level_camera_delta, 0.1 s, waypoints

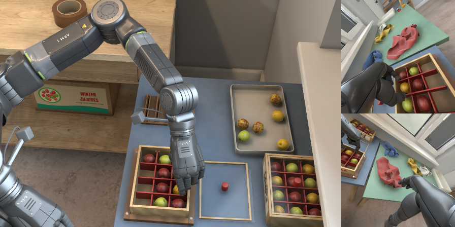R -234 847 421, 0 100 0, 90 0 -45, 96, tips 15 -12 123, 21 106 124, 4 106 125, -13 107 122, -28 104 102. L 27 973 616, 0 100 0, -18 0 98, 22, tips 15 -21 124, 15 -73 126, 6 -43 74, -10 -41 64, -22 -40 58. Camera 1034, 0 76 66, 100 0 0

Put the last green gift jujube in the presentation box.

R500499500500499500500 L510480510500500500501t500500500i500500500m500500500r500500501l500500499
